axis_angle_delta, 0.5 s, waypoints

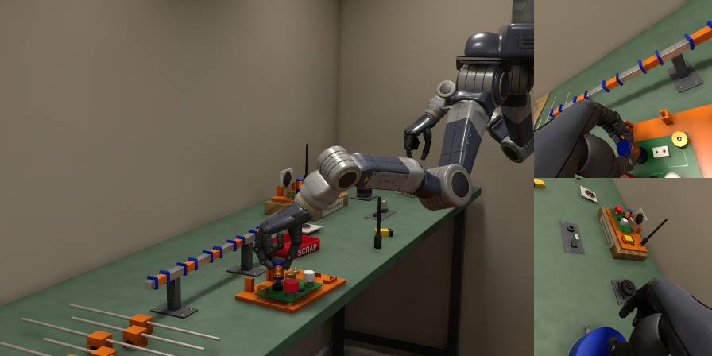R 403 -400 139, 0 0 -100, 70 71 0, 17, tips 15 25 124, 15 70 126, 6 43 74, -10 40 66, -21 39 59. L 367 691 78, 3 -2 -100, -97 -25 -2, 14, tips 15 -33 124, 25 -60 125, 7 -64 125, -10 -43 56, -22 -42 51. Base. Camera -279 1996 533, 45 -87 -19, -89 -46 1

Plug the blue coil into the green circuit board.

right position: 0.0 0.0 0.0; rotation: 1.00 -0.01 0.01 0.1; gripper: 1.6; thumb: 0.0 0.0 0.0; index: 0.0 0.0 0.0; middle: 0.0 0.0 0.0; ring: 0.0 0.0 0.0; little: 0.0 0.0 0.0
left position: 0.0 -0.1 -0.8; rotation: 0.95 0.31 0.00 0.9; gripper: 0.0; thumb: 0.4 -2.6 -1.1; index: -0.3 1.4 -0.5; middle: -0.1 1.4 -0.6; ring: 0.0 0.1 0.0; little: 0.0 0.0 0.0
base: 0.0 0.0 0.0
